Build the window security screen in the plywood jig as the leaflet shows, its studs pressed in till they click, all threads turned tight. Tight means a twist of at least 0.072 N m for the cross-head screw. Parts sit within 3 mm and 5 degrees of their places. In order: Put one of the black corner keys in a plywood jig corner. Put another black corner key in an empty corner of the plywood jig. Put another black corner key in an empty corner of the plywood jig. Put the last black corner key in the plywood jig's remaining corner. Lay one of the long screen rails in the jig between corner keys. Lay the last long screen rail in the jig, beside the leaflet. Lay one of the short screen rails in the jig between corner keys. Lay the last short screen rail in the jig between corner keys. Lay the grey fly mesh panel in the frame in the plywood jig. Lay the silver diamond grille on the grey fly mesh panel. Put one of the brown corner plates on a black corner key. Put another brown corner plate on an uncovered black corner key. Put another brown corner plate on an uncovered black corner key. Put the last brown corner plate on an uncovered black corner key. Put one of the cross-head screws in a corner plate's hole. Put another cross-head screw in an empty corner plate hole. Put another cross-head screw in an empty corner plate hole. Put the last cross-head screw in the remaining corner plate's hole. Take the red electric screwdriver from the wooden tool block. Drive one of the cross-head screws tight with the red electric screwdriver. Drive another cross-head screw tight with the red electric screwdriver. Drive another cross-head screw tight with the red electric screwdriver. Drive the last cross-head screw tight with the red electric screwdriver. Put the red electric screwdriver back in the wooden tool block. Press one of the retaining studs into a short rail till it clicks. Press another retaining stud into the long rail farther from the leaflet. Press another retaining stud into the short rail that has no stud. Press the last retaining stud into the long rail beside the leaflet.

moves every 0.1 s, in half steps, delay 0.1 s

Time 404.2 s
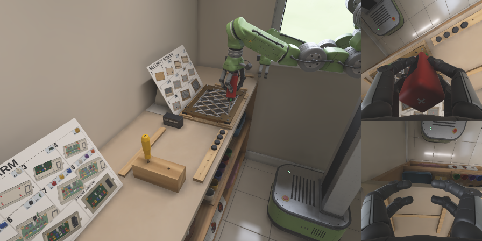C534 R630652594500600500465500406035t518474631i518526631m482526631r482474631e700601560 L556617485500600500417500445021t519518645i518482644m482484645r482517644e629579472

L501472503500504500500i507532483m507532482r507468481
L497456507500508500500i507532483m507532482r507468481
L486448516500516500500i507532483m507532482r507468482
L481450522500522500500i507532483m507532482r507468482
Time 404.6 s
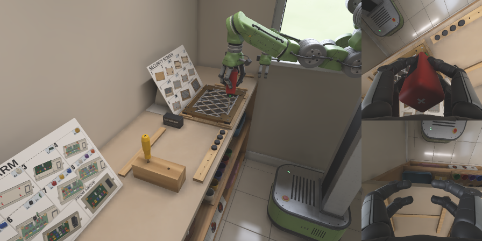C534 R630652594500600500465500406035t518474631i518526631m482526631r482474631e700601560 L555610487500600500413500451021t519518645i518482644m482484645r482517644e626573473

L481458522500522500500i507532483m507532482r507468481
L483470519500520500500i507532483m507532482r507468481
L488480512501516503500i507532483m507532482r507468482
L495484506501510503500i507532483m507532482r507468482
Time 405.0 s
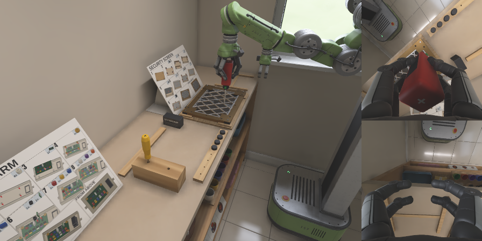C534 R630652594500600500465500406035t518474631i518526631m482526631r482474631e700601560 L550604491500600500407500464021t519518645i518482644m482484645r482517644e622566475

Li507532483m507532482r507468482
Li507532483m507532482r507468481
Li507532483m507532482r507468481
Li507532483m507532482r507468482
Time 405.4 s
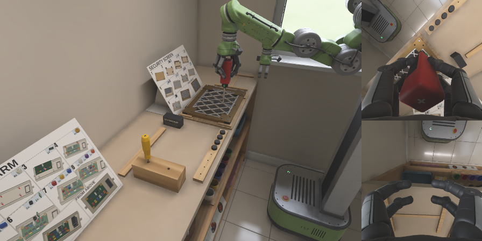C534 R630652594500600500465500406035t518474631i518526631m482526631r482474631e700601560 L550603491500600500406500466021t519518645i518482644m482484645r482517644e622566475

Li507532483m507532482r507468482 B500501500
Li507532483m507532482r507468482 B500505500
Li507532483m507532482r507468481 B501513500
Li507532483m507532482r507468481 B503521500
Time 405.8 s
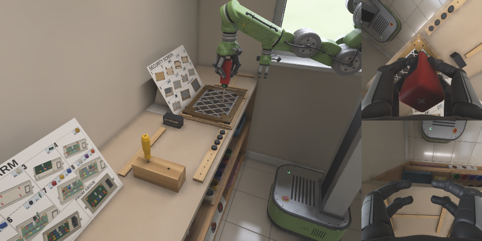C534 R630653593500600500465500406035t518474631i518526631m482526631r482474631e698601558 L549602490499600500406499466021t519518645i518482644m482484645r482517644e620566473

Li508532483m507532482r507468482 B504529500
Li508532483m508532482r507468482 B505536500
Li508532483m508532482r507468482 B506542500
Li508532483m508532482r507468481 B507547500
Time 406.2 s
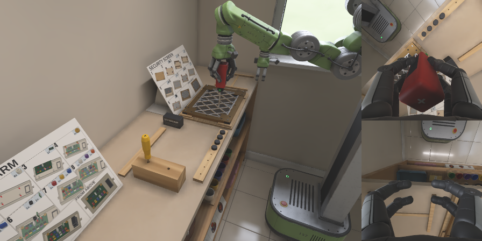C534 R621652579500600500465500406035t518474631i518526631m482526631r482474631e690601546 L540603477500600500406500465021t519518645i518482644m482484645r482517644e612566461

Li508532483m508532482r507468481 B507552500
Li508532483m508532482r507468482 B508557500
Li508532483m508532482r507468482 B508559500
Li508532483m508532482r508468482 B509562500
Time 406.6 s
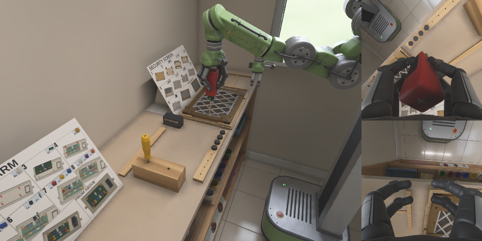C534 R607652560500600500465500406035t518474631i518526631m482526631r482474631e676601526 L527602457499600500406499466021t519518645i518482644m482484645r482517644e598566441

Li508532483m508532482r508468482 B509564501
Li508532483m508532482r508468482 B509564501
Li508532483m508532482r508468482 B509563500
Li508532483m508532482r508468481 B509562500
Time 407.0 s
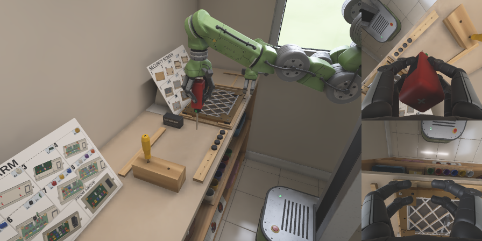C534 R591652536500600500465500406035t518474631i518526631m482526631r482474631e660601503 L511603433500600500406500465021t519518645i518482644m482484645r482517644e583566417

Li508532483m508532482r508468482 B508559500
Li508532483m508532482r508468482 B508556500
Li508532483m508532482r508468482 B507551500
Li508532483m508532482r508468482 B506546500
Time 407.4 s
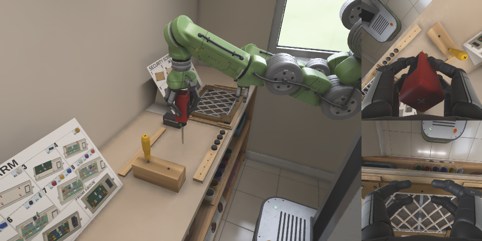C534 R577652515500600501465501406035t518474631i518526631m482526631r482474631e647601482 L497603412500600500406500465021t519518645i518482644m482484645r482517644e569566397

Li508532483m508532482r508468482 B506540500
Li508532483m508532482r508468482 B505534500
Li508532483m508532482r508468482 B504527500
Li508532483m508532482r508468482 B503520500
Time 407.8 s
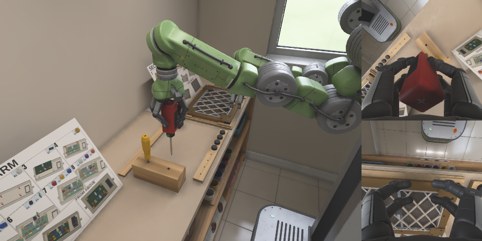C534 R569652503500600500465501406035t518474631i518526631m482526631r482474631e638601470 L488603400500600500406500465021t519518645i518482644m482484645r482517644e560566384

Li508532483m508532482r508468482 B502512500
Li508532483m508532482r508468482
Li508532483m508532482r508468482
Li508532483m508532482r508468482
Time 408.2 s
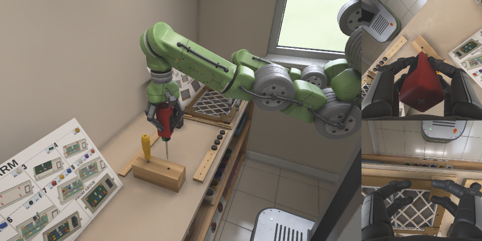C534 R567652500500600500465500406035t518474631i518526631m482526631r482474631e636601467 L487603397500600500406500465021t519518645i518482644m482484645r482517644e559566382

Li508532483m508532482r508468482
Li508532483m508532482r508468482
Li508532483m508532482r508468482
Li508532483m508532482r508468482
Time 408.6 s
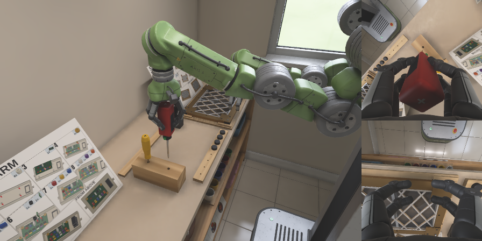C534 R567652500500600500465500406035t518474631i518526631m482526631r482474631e636601467 L487603398500600500406500465021t519518645i518482644m482484645r482517644e559566382

Li508532483m508532482r508468482
Li508532483m508532482r508468482
Li508532483m508532482r508468482
L504498500i508532483m508532482r508468482
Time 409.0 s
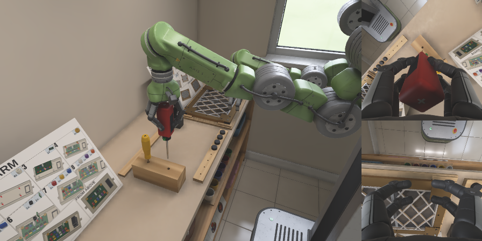C534 R567652500500600500465500406035t518474631i518526631m482526631r482474631e636601467 L487603398500600500406500465021t519518645i518482644m482484645r482517644e559566382

L500512496i508532483m508532482r508468482
L497524492i508532483m508532482r508468482e495512496
L499526493i508532483m508532482r508468482e499510497
L502518496500500500500i508532483m508532482r508468482
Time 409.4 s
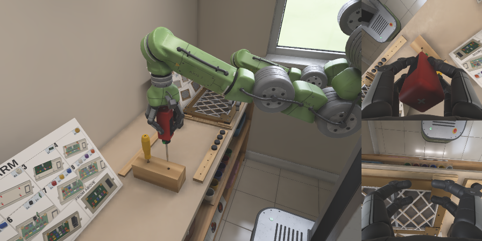C534 R567652500500600500465500406035t518474631i518526631m482526631r482474631e636601467 L486607397500600500406500465021t519518645i518482644m482484645r482517644e559568381

L504508500i508532483m508532482r508468482
Li508532483m508532482r508468482
Li508532483m508532482r508468482
Li508532483m508532482r508468482
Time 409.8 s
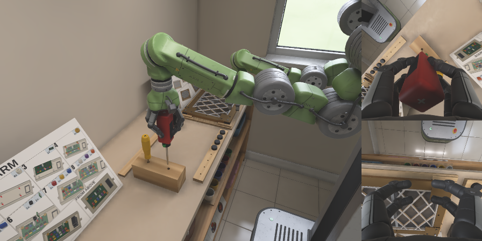C534 R567652500500600500465500406035t518474631i518526631m482526631r482474631e636601467 L486609397500600500406500465021t519518645i518482644m482484645r482517644e559569381

Li508532483m508532482r508468482
Li508532483m508532482r508468482
Li508532483m508532482r508468482
Li508532483m508532482r508468482
Li508532483m508532482r508468482
Li508532483m508532482r508468482
Li508532483m508532482r508468482
Li508532483m508532482r508468482
Li508532483m508532482r508468482
Li508532483m508532482r508468482
L503498499500502500500i508532483m508532482r508468482
L503508499500508500500i508532483m508532482r508468482
L504518500500512500500i508532483m508532482r508468482
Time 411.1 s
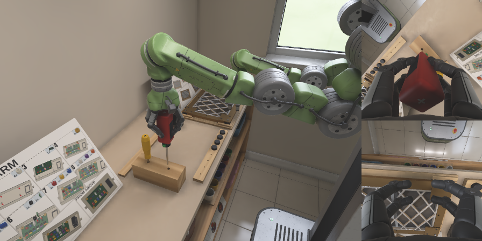C534 R567652500500600500465500406035t518474631i518526631m482526631r482474631e636601467 L486610396500600500405500468021t519518645i518482644m482484645r482517644e559569381

L504522500500510500500i508532483m508532482r508468482
L503518499i508532483m508532482r508468482
L503516499i508532483m508532482r508468482
L503514499i508532483m508532482r508468482
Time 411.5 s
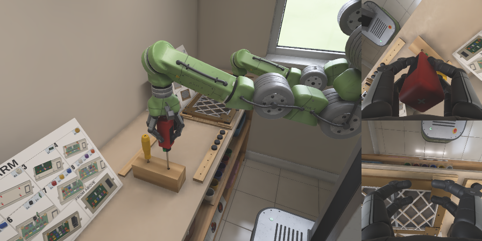C534 R567652500500600500465500406035t518474631i518526631m482526631r482474631e636601467 L486615396500600500404500472021t519518645i518482644m482484645r482517644e559573381

L504514500i508532483m508532482r508468482
L504514500i508532483m508532482r508468482
L504524500i508532483m508532482r508468482
L503532499i508532483m508532482r508468482
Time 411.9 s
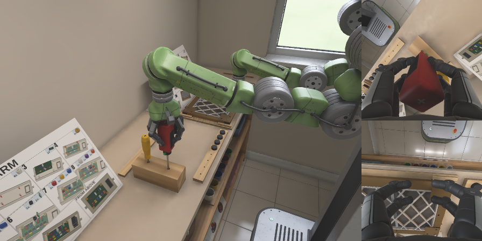C534 R567652500500600500465500406035t518474631i518526631m482526631r482474631e636601467 L486619396500600500404500472021t519518645i518482644m482484645r482517644e560576381

L503536499i508532483m508532482r508468482
L503534499i508532483m508532482r508468482
L503526499i508532483m508532482r508468482
L502518501i508532483m508532482r508468482
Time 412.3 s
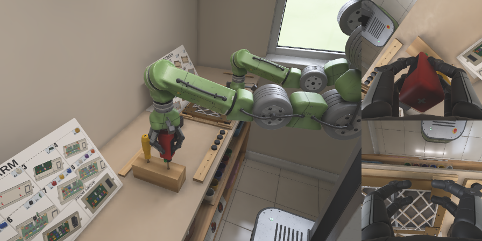C534 R567652500500600500465500406035t518474631i518526631m482526631r482474631e636601467 L486627396500600500404500472021t519518645i518482644m482484645r482517644e560581381

L504512500i508532483m508532482r508468482
L504508500i508532483m508532482r508468482
Li508532483m508532482r508468482
Li508532483m508532482r508468482
